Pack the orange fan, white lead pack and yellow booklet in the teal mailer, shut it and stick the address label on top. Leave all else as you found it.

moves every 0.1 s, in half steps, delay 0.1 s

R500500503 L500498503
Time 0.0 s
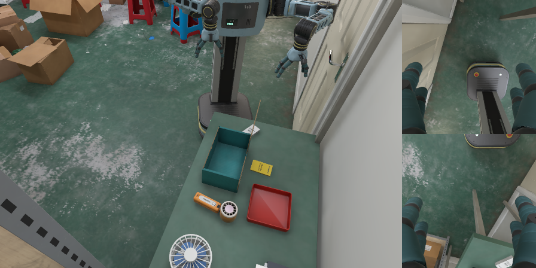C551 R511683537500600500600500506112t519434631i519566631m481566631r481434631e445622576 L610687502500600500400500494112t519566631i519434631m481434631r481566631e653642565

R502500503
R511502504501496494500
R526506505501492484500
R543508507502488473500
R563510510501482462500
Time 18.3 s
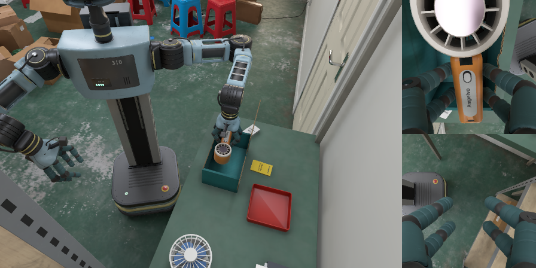C551 R400675355543590507516500401038t519473631i519527631m481527631r481473631e318656391 L525694403500600500405500531029t519520631i519475631m481478631r481523631e539642478

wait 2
L506514498
L515534496
L522560493500502500500
L524580492
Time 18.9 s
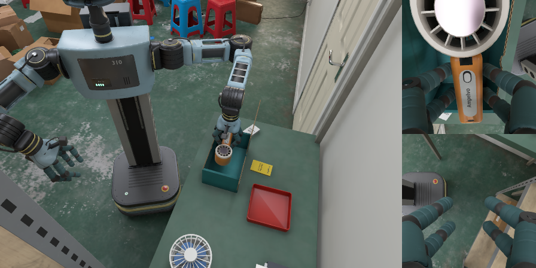C551 R400675355543590507516500401038t519473631i519527631m481527631r481473631e318656391 L527696402500600500405500531029t519520631i519475631m481478631r481523631e539642478

L518596494
L509600498
L501596502
L498584504
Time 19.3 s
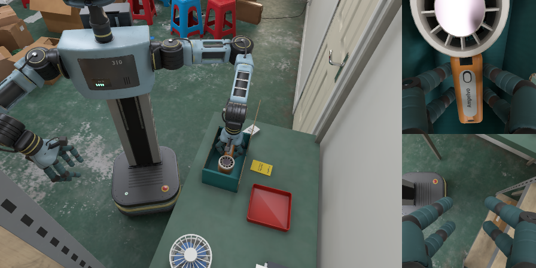C551 R400675355543590507516500401038t519473631i519527631m481527631r481473631e318656391 L530712401499600501405499531029t519520631i519475631m481478631r481523631e539642475

L497558502
L497534502497500500500
hold
hold
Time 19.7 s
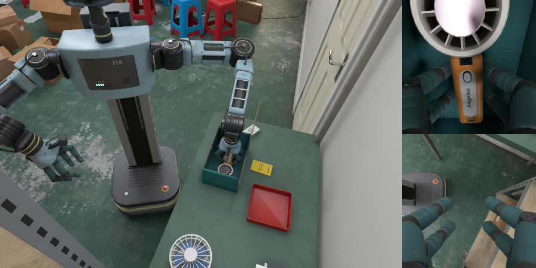C551 R400675355543590507516500401038t519473631i519527631m481527631r481473631e318656391 L530725401499600501405499531029t519520631i519475631m481478631r481523631e540643472

L498498501
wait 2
Lt500492497i500514496m500513496r500487496
L498496501t500501500i500499500m500500499r500499500
Lt500502500i500498500m500498500r500502500
L498492501t500504500i500496500m500496500r500504500
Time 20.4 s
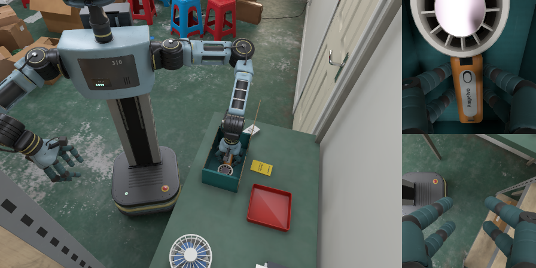C551 R400675355543590507516500401038t519473631i519527631m481527631r481473631e318656391 L530725401500600500405500531031t519521631i519474631m481477631r481524631e540643472

L498476501t500506500i500495500m500495500r500505500
L500454503t500506500i500497500r500505500
L500422503i500500499r500502500
L496398501i500501500
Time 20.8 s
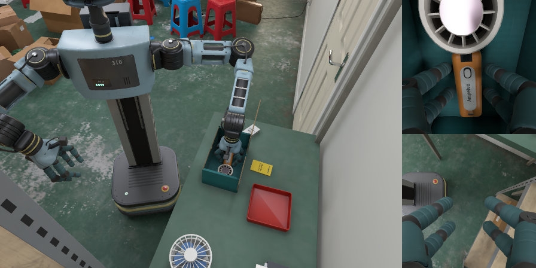C551 R400675355543590507516500401038t519473631i519527631m481527631r481473631e318656391 L530722401500600500405500532041t519527631i519470631m481472631r481529631e540643473

L482386496
L464390489
L429420476
L399454464
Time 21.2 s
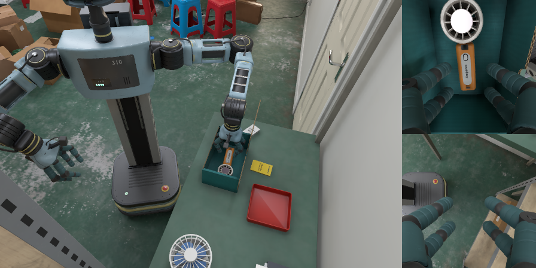C551 R400675355543590507516500401038t519473631i519527631m481527631r481473631e318656391 L528703400500600499405500531042t519529631i519470631m481471631r481529631e539641476

L396486463
L415504472
L449508486
L476504495
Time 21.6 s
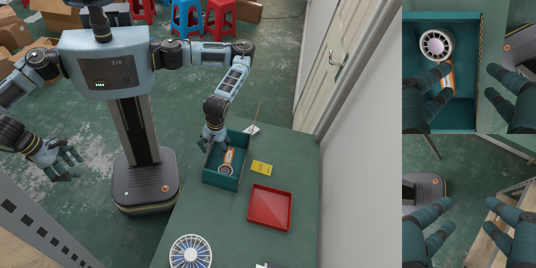C551 R400675355543590507516500401038t519473631i519527631m481527631r481473631e318656391 L512698394500600500405500531042t519529631i519471631m481471631r481529631e540641465

hold
hold
hold
L498520501t500496500i500505500m500504500r500495500
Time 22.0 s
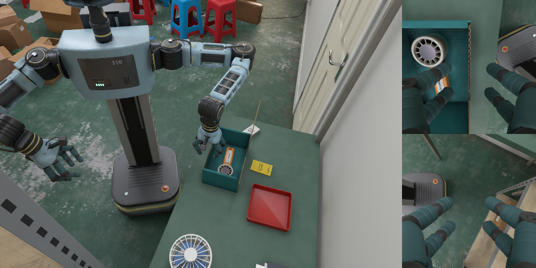C551 R400675355543590507516500401038t519473631i519527631m481527631r481473631e318656391 L509699393500600500405500531042t519529631i519471631m481471631r481529631e540641463

L498540501
L498554501t500496500i500505500m500504500r500495500
L500552503t500496500i500505500m500504500r500495500
L500536503t500496500i500505500m500504500r500495500
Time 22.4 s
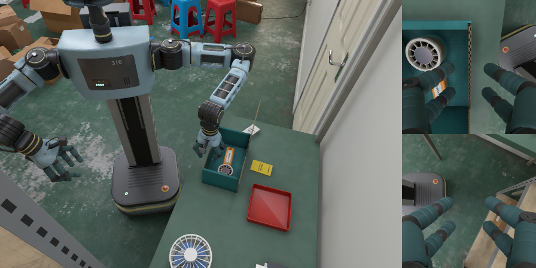C551 R400675355543590507516500401038t519473631i519527631m481527631r481473631e318656391 L509705393500600500405500531034t519525631i519475631m481474631r481525631e540642463

Lt500496500i500505500m500504500r500495500
Lt500496500i500505500m500504500r500495500
Lt500496500i500505500m500504500r500495500
Lt500496500i500505500m500504500r500495500
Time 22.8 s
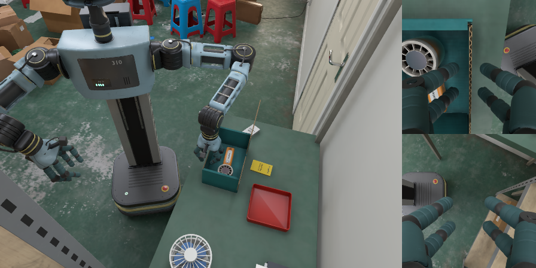C551 R400675355543590507516500401038t519473631i519527631m481527631r481473631e318656391 L509709393500600500405500532023t519520631i519481631m481479631r481519631e540643462

Lt500496500i500505500m500504500r500495500
Lt500496500i500505500m500504500r500495500
Lt500496500i500505500m500504500r500495500
Lt500496500i500505500m500504500r500495500
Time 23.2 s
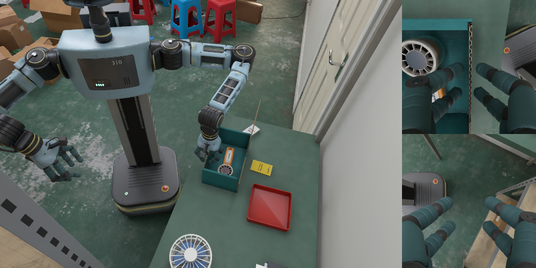C551 R400675355543590507516500401038t519473631i519527631m481527631r481473631e318656391 L509709393500600500405500532013t519515631i519486631m481483631r481514631e540643462

Lt500496500i500505500m500504500r500495500
Lt500496500i500505500m500504500r500495500
L498500501t500496501i500505500m500504501r500500499
L495500496t500496500i500502499m500504500r500501499
